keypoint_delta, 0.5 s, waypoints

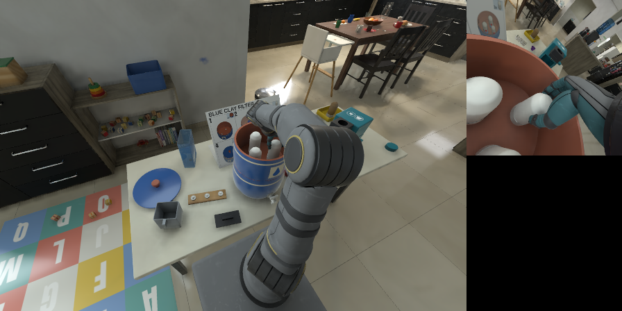R 170 515 520, -2 100 0, 91 1 41, 40, tips 13 13 104, 17 65 105, 3 65 105. Base. Head -25 48. Camera 779, 0 74 67, 100 0 0

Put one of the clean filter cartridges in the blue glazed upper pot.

R499501500521501549486500450t502530492i500479495m501488497 B500500500
